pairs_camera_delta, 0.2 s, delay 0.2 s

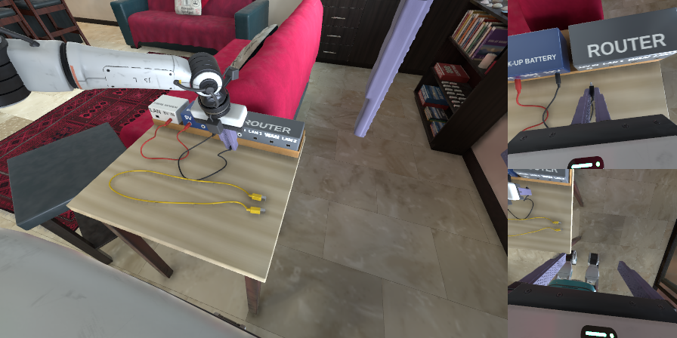R 184 -32 211, 0 66 75, 93 28 -24, 128. L -68 -74 637, 10 41 91, 95 24 -22, 11. Base. Camera 483, 0 -67 -75

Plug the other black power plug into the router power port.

L: position x=+9 y=-17 z=+15 rotation rx=+0.1 ry=+0.0 rz=+0.0 grip=-10 | base forward=+0 left=+0 turn_left=+0.0
